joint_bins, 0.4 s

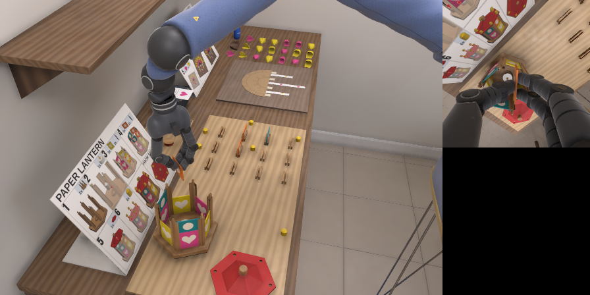R joints 114 7 -120 77 -73 34 -67, 851 35 1037, -10 -2 -99, -72 -69 9, 0, tips 0 -11 176, 15 9 177, -15 9 178. Torso joints 685. Base. Camera 550 764 1742, 18 -75 -64, -97 -25 1

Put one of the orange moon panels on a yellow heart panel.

127 95 124 99 128 143 91 0 128 128 128 128 128 128 128 128 128 128 128 128 128
